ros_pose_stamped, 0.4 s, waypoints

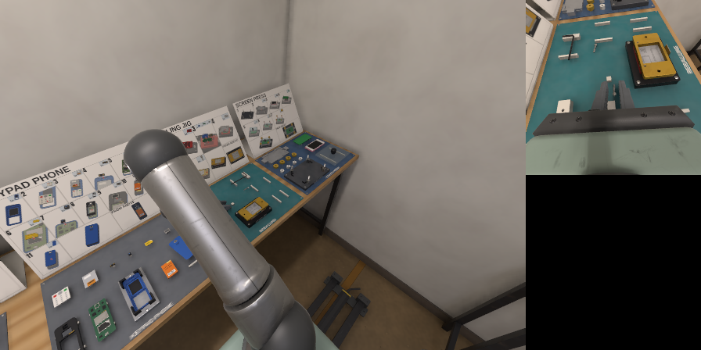R 508 -188 38, -4 -82 -58, -100 4 0, 18. Base. Camera -7 92 706, 54 -51 -67, -69 -72 0
pose: {position: {x: 0.5081, y: -0.1879, z: 0.0376}, orientation: {x: 0.614, y: -0.641, z: 0.318, w: 0.333}}
gripper: {position: 0.0181}
base: {forward: 0.0000, left: 0.0000, turn_left: 0.000}

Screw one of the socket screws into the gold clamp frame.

pose: {position: {x: 0.5087, y: -0.1886, z: 0.0166}, orientation: {x: 0.613, y: -0.642, z: 0.317, w: 0.333}}
